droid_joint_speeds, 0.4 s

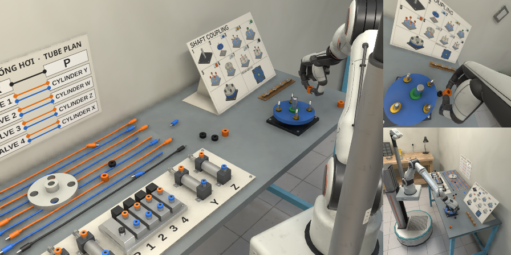R joints 45 30 92 33 36 -74, 614 -413 96, 2 0 -100, 98 -20 2, 8, tips 24 45 154, 25 85 157, 9 64 89, -15 61 79, -31 60 72. Torso joints 516. Base. Camera -376 625 880, 73 -39 -56, -50 -87 -4

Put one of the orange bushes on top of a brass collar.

[-0.01, -0.33, 0.47, 0.14, -0.20, 0.00, 1.00, 0.000, 0.000, 0.000, 0.000, 0.000, 0.000, 0.000, 0.000, 0.000, 0.000, 0.000, 0.000, 0.000, 0.000, 0.000, 0.000, 0.000, 0.000, 0.000]
